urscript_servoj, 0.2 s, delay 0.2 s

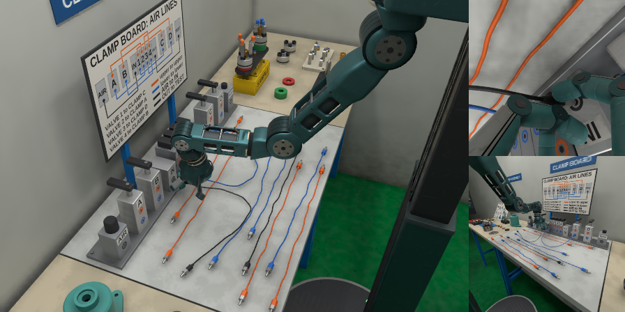R joints -16 29 64 -9 -109 11, 559 79 38, 45 -15 -88, 89 16 42, 24, tips 0 30 107, 13 8 134, -14 8 137. Torso joints 792. Base. Camera 29 923 973, 31 -71 -64, -92 -40 0
servoj([-0.2772, 0.4980, 1.1216, -0.1569, -1.9065, 0.1920])
rq_move(214)
set_thumb([0.000, 0.030, 0.107])
set_index([0.013, 0.008, 0.134])
set_middle([-0.014, 0.008, 0.137])
set_torso([0.792])
set_base([0.000, 0.000, 0.0000])

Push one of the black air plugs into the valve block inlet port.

servoj([-0.2699, 0.5606, 1.0085, -0.1560, -1.8572, 0.1930])
rq_move(240)
set_thumb([0.000, 0.029, 0.107])
set_index([0.005, 0.004, 0.129])
set_middle([-0.005, 0.003, 0.130])
set_base([0.000, 0.000, 0.0003])
